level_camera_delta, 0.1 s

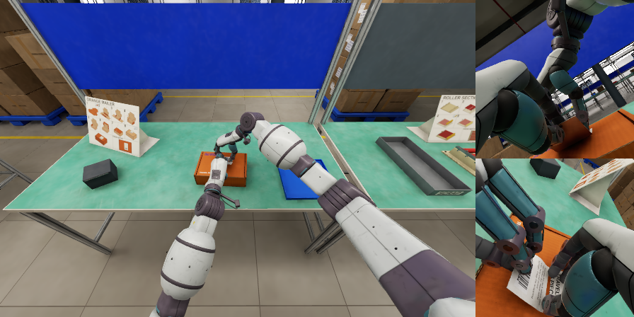R -62 589 595, -4 100 -4, -97 -3 24, 29, tips 21 33 153, 30 82 154, 6 83 154. L -69 561 525, 4 57 82, -2 82 -57, 0, tips 22 -48 153, 30 -65 154, 6 -66 153. Base. Head 0 45. Camera 689, 0 71 71, 100 0 0

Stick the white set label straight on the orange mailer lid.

R500506500500500500481t502514497i500492498m500496499 L500500501t500500500i500499499m500499500 B500500500
